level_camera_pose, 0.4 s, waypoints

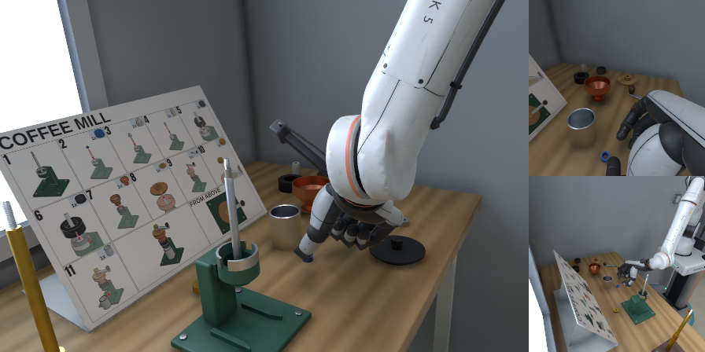R 59 351 612, -42 86 31, 60 0 80, 17, tips 24 39 154, 25 93 156, 9 62 106, -14 57 94, -31 56 85. Base. Camera 1168, -3 35 94, 100 8 0
R515588403458586531560500580017t500500500i500500500m500500500r500500500l500500500 B500500500

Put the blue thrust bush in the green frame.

R510594407459586531560500580016m500501500
